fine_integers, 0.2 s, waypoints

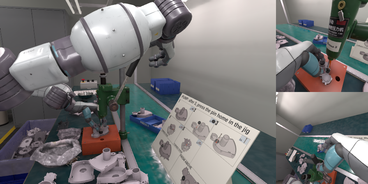R 944 -225 1202, -45 79 -42, 88 31 -35, 56, tips 22 20 153, 30 96 155, 6 97 155. L 766 -39 851, 46 -35 -82, -66 -75 -5, 20, tips 22 -38 153, 34 -78 154, 9 -79 154. Base. Camera 724 -904 1231, 26 94 -23, 96 -27 1
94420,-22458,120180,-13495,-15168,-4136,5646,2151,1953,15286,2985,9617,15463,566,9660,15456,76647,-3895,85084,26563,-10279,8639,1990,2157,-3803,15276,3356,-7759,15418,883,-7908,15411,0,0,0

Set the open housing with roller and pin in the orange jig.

94431,-22438,120177,-13495,-15168,-4133,5667,2126,2001,15277,2985,9591,15463,562,9608,15502,76785,-3706,84651,26440,-10103,8384,489,2081,-5213,14875,3256,-7165,15280,855,-7111,15082,3,3,0
